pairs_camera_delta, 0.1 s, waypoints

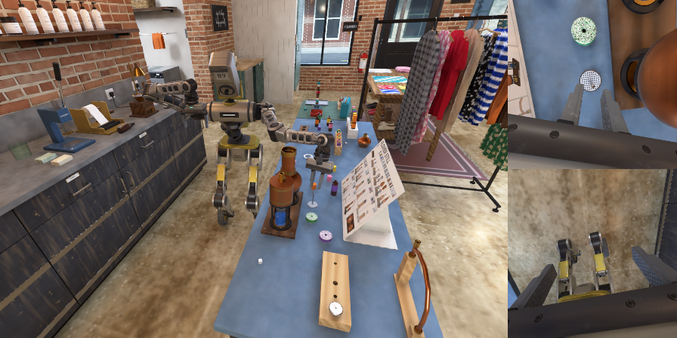R -312 -236 1331, 4 86 51, -99 -4 15, 110. L 277 74 1109, -13 95 29, -82 -26 50, 26. Base. Camera 751, -4 -86 -51

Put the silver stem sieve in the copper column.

R: position x=+0 y=+0 z=+0 | L: position x=-2 y=+11 z=+2 rotation rx=-0.2 ry=-0.1 rz=-0.1 | base forward=+0 left=+0 turn_left=+0.0
